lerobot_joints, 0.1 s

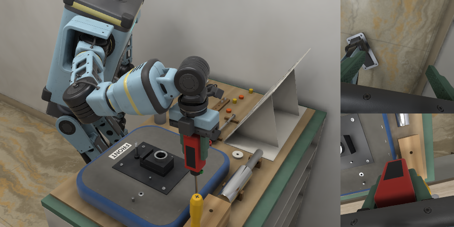R joints 95 82 -48 74 -100 110 -72, 410 -663 1095, 6 -1 -100, 87 -49 6, 42. L joints 21 11 -118 23 -3 -18 91, -24 279 341, -4 9 -100, 50 87 6, 110. Torso joints 447. Base. Camera 399 -1354 1648, -6 84 -54, 100 7 0
{"right_j1.pos": 95.4, "right_j2.pos": 81.6, "right_j3.pos": -47.7, "right_j4.pos": 73.9, "right_j5.pos": -100.3, "right_j6.pos": 110.4, "right_j7.pos": -71.5, "right_grip.pos": 38, "left_j1.pos": 21.2, "left_j2.pos": 10.7, "left_j3.pos": -118.1, "left_j4.pos": 23.3, "left_j5.pos": -3.4, "left_j6.pos": -17.6, "left_j7.pos": 91.4, "left_grip.pos": 100, "t1.pos": 446.9, "forward.pos": 0.0, "left.pos": 0.0, "turn_left.pos": 0.0}

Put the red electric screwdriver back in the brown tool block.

{"right_j1.pos": 104.3, "right_j2.pos": 71.5, "right_j3.pos": -51.6, "right_j4.pos": 57.4, "right_j5.pos": -110.4, "right_j6.pos": 113.1, "right_j7.pos": -79.7, "right_grip.pos": 29, "left_j1.pos": 20.2, "left_j2.pos": 9.3, "left_j3.pos": -118.0, "left_j4.pos": 19.9, "left_j5.pos": -3.9, "left_j6.pos": -15.8, "left_j7.pos": 91.9, "left_grip.pos": 100, "t1.pos": 448.3, "forward.pos": 0.0, "left.pos": 0.0, "turn_left.pos": 0.0}
